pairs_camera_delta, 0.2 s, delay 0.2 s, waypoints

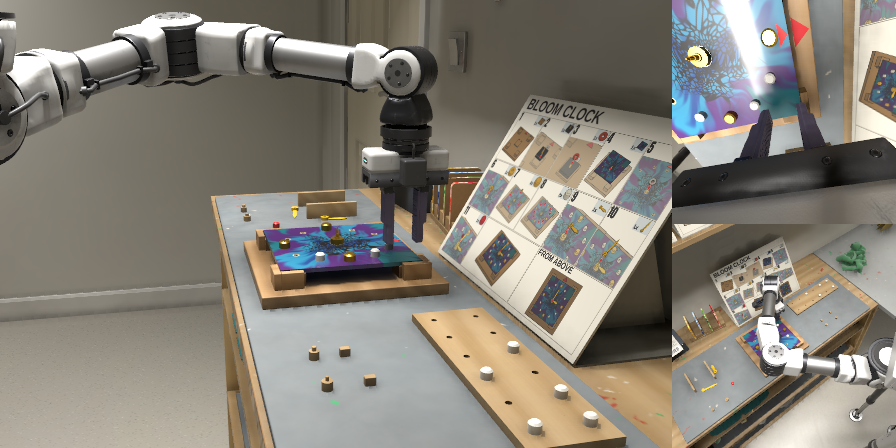R 94 14 964, 0 96 27, 98 -6 21, 31. Base. Camera 1182, 0 -96 -27

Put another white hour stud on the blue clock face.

position x=+27 y=+20 z=-56 rotation rx=+0.1 ry=+0.3 rz=+0.1 | base forward=+0 left=+0 turn_left=+0.0
